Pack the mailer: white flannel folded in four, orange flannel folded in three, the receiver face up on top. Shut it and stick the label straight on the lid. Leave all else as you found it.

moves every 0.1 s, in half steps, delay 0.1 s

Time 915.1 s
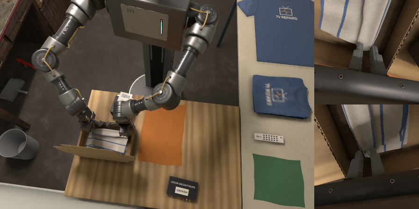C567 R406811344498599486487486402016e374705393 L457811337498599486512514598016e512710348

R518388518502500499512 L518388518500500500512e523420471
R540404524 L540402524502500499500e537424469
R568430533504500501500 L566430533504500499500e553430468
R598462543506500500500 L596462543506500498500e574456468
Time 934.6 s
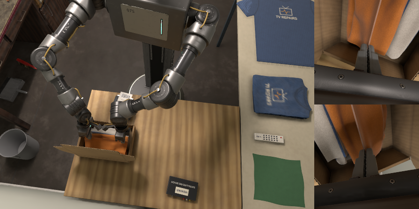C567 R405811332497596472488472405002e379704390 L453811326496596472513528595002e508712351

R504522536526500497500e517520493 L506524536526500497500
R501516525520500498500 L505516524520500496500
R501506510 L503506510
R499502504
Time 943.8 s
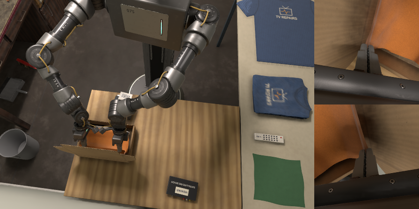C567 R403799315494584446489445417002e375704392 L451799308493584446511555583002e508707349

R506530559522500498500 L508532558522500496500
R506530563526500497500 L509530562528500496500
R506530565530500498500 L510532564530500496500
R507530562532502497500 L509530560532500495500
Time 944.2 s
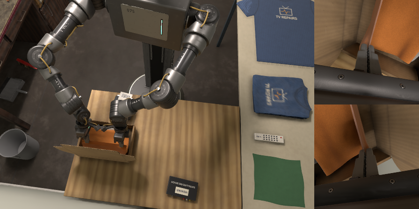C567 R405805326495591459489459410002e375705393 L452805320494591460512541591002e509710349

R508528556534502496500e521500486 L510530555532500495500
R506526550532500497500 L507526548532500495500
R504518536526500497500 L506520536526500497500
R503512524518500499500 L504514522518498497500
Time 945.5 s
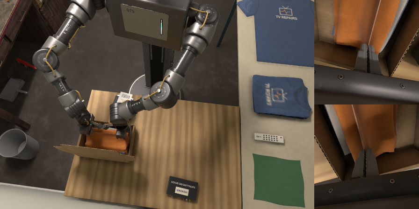C567 R406812338499599486488486402010e380706390 L454812332498599486512514598017e508713351

hold
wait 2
R500498500
L501500502
R501496504 L500496506
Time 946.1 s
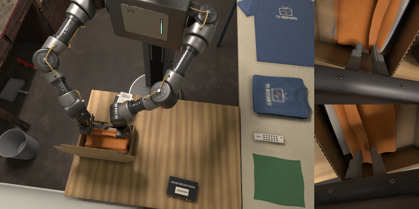C567 R406812338499599486488486402020e380706390 L454812332498599486513514598020e508713351

R501492512 L501490512
R501472518 L503472518
R502444522 L504446522
R504418520 L510420520e518444474
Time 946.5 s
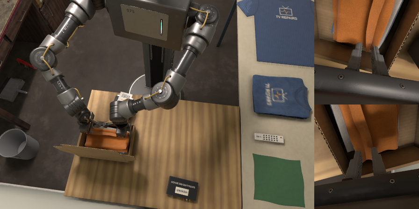C567 R406806341499599486488486402020e376702391 L455806335498599486512514598020e510710349

R504404515501500498500 L522404510
R503412510503498495520e476438511 L548410499502498499540e548426463
R504436505504496491500e479454512 L581434491504498499540e576434460
R505460503504494486500e479474514 L612460485506496498540e602452458
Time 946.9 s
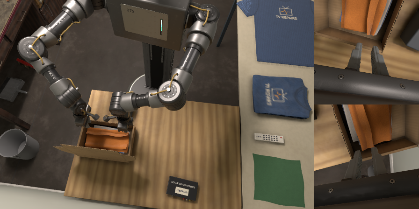C567 R407789344502599486488487402036e371691394 L463789336498599486512514598020e520696342

R505476505505492482500e478488519 L630478482506496498540e620472461
R505482505505492482500 L636488480506496498540e633484470
R504484505505492482500 L638492479506496498540e638490479
R504482505503492480500 L638500479506494498540e632492489
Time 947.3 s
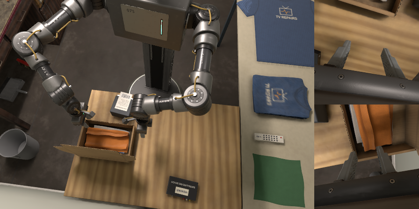C567 R408785345515598490492491401040e367689397 L490785332499599489509511599078e546692335

R504484507503492480500 L639506477506494498532e635494499
R504480505503494482500 L634508474506496500500e629498509
R504482507505492482500 L635512472506496498500e628502518
R506480507505492482500 L635514472504496499500e622502525
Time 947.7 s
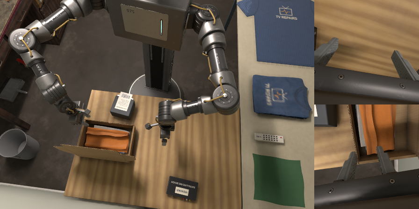C567 R409781346528596494497494400040e363688400 L517787327499600493506507600110e572691336

R506484507503492482500 L636516474504496499500e615502532
R504484505503494482500 L633516472504496501500e609508538
R502482506503494480500 L635514472504496499500
R502480506505492480500 L633514472504496499500
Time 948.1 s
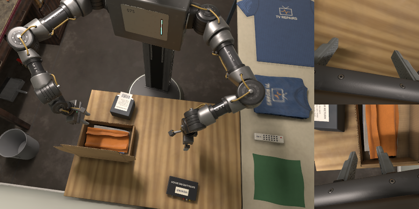C567 R410778347540592498501497400040e361689403 L545790321500600496503504600110e595693344

R504482507505492482500 L632514473504494499500
R504482507503492482500 L632514473504494499500
R504482507503494482500 L628514474504496499500
R504484505504494484500 L606512478502496499500
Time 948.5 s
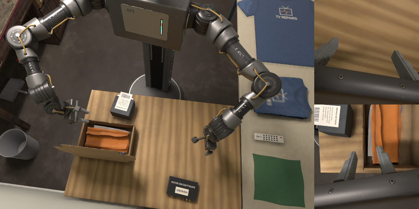C567 R410774348551586502506499400040e360689404 L572793315500600499500501600110e610693352

R501488504503496489500 L577508484e526496518
L543504490500498500500
L519500494
hold
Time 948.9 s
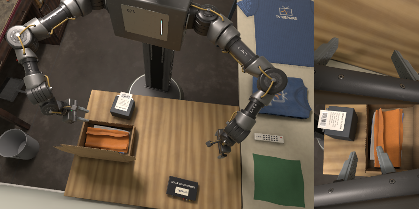C567 R411772349555583505508500400040e360689404 L583794313500600499498501600110e613693355

hold
hold
B501500500
B508500494
B522500484
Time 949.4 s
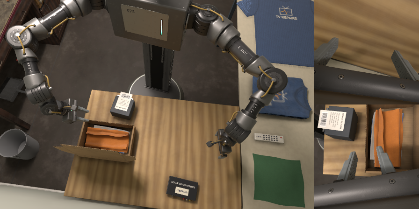C567 R411772349555583504508500400040e359689403 L583794313500600499498501600110e613693354

B537499472
R491506492 L493504490 B548498464
B556498458
B558498459
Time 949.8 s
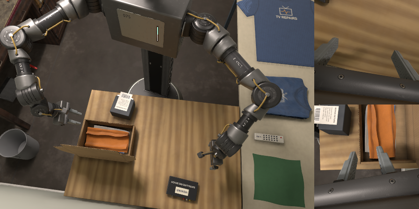C567 R395772342555583499499500400040e347689400 L563794290500600499507501600110e594693325

L499498502 B554498461
L502498506500502500500 B545499466
B533499476
R505496505 L506496507500500500500 B518500486
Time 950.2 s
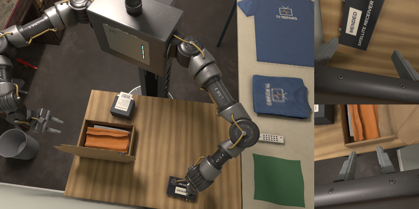C567 R374773333556583494489500401040e335689397 L536795264500600500518500598110e573693298

L505496505
L508496506
hold
hold
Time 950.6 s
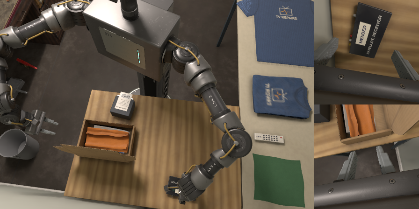C567 R373772333555583493487500401040e334689397 L533794261500600500520500598110e572693296

hold
hold
hold
hold
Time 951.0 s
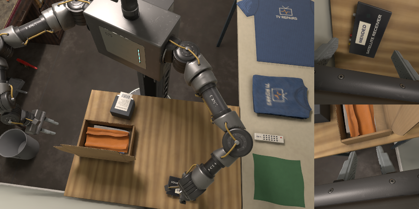C567 R372773332555583493487500401040e334689397 L533794261500600500520500598110e572693296

hold
hold
L500518500500502500500
L503540503
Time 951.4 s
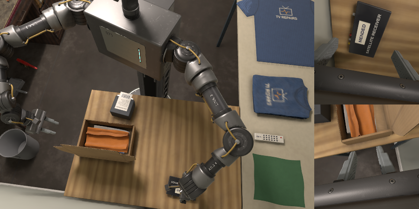C567 R372772332555583493487500401040e334689397 L533794261500600500520500598110e571693296

L508570506500504500500
L510588505500504500500
L507590504
L502580501
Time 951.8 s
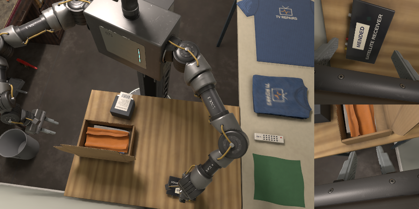C567 R372772333555583493487500401040e334689397 L535809262500600500522500597110e568702295

L500562500
L499548502
L500532500
L500522500
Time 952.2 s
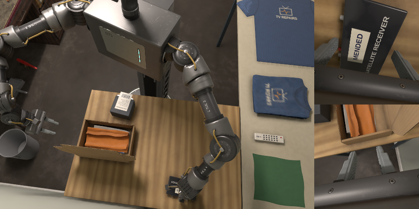C567 R372772332555583493487500401040e334689397 L534821262500600500523500597110e564709295

L502512499
hold
hold
L498498501500500500470
